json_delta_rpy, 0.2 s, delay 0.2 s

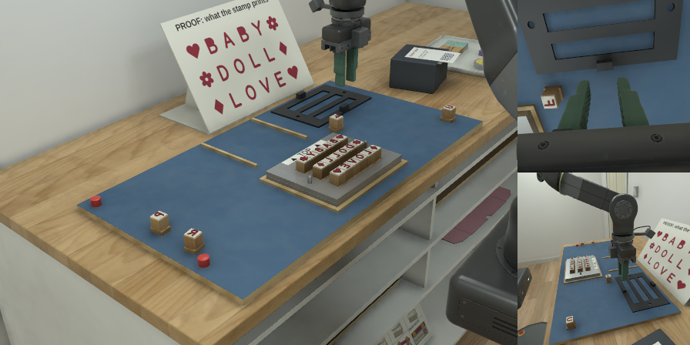R 598 -269 93, -1 0 -100, -8 -100 0, 28. Camera -111 864 604, 57 -67 -48, -77 -63 -4

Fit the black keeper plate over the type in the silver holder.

{"arm": {"position": {"x": -0.1, "y": 0.5, "z": 0.1}}}
